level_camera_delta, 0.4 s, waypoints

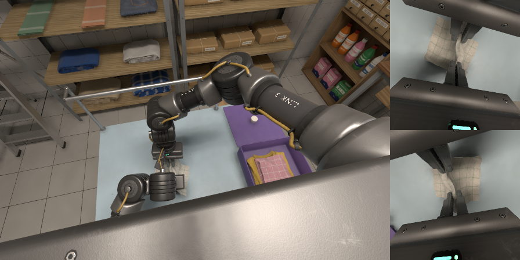R -101 709 247, 1 98 -19, -100 0 -5, 9. L -94 708 180, -1 95 32, 100 0 5, 3. Base. Head -12 60. Camera 796, 0 87 50, 100 0 0

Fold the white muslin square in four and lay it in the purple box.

R500498500500500500496 L500498500500500500502 B500500500 E499500
